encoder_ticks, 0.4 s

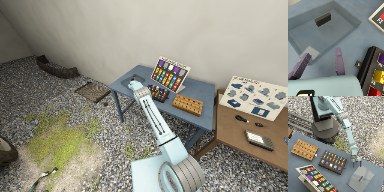R joints -14 74 -14 47 116 -14 75, 910 77 76, 84 -17 -52, -3 -96 28, 71. Torso joints 540. Base. Head -12 43. Camera 21 167 713, 72 -15 -68, -20 -98 0
1889,2892,1893,2588,3363,1888,2898,71,540,0,0,2048,1917,2536

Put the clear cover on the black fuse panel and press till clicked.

1810,2873,1739,2691,3333,1979,3007,72,540,0,0,2048,1919,2536
